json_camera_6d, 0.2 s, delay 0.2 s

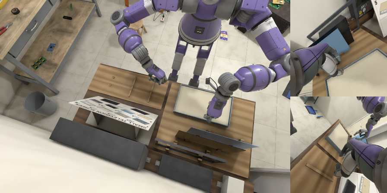R 71 -82 989, -3 64 77, 94 28 -20, 17, tips 17 25 107, 17 69 108, 6 43 74, -10 40 66. L 335 83 879, 10 27 96, 31 -92 23, 28, tips 15 -26 124, 23 -69 125, 6 -68 125, -10 -40 66. Camera 1853, -7 -38 -92
{"right": {"position": [0.071, -0.082, 0.989], "rotation": [0.339, -0.717, 0.609, 0.940, 0.278, -0.196], "gripper": 0.017, "thumb": [0.017, 0.025, 0.107], "index": [0.017, 0.069, 0.108], "middle": [0.006, 0.043, 0.074], "ring": [-0.010, 0.040, 0.066]}, "left": {"position": [0.335, 0.083, 0.879], "rotation": [-0.946, -0.273, 0.173, 0.308, -0.924, 0.226], "gripper": 0.028, "thumb": [0.015, -0.026, 0.124], "index": [0.023, -0.069, 0.125], "middle": [0.006, -0.068, 0.125], "ring": [-0.010, -0.040, 0.066]}}

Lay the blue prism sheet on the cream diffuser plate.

{"right": {"position": [0.071, -0.082, 0.989], "rotation": [0.339, -0.718, 0.609, 0.940, 0.278, -0.196], "gripper": 0.017, "thumb": [0.017, 0.025, 0.107], "index": [0.017, 0.069, 0.108], "middle": [0.006, 0.043, 0.074], "ring": [-0.010, 0.040, 0.066]}, "left": {"position": [0.360, 0.100, 0.798], "rotation": [-0.949, -0.262, 0.177, 0.315, -0.820, 0.477], "gripper": 0.014, "thumb": [0.015, -0.032, 0.124], "index": [0.023, -0.062, 0.125], "middle": [0.006, -0.061, 0.125], "ring": [-0.010, -0.040, 0.067]}}
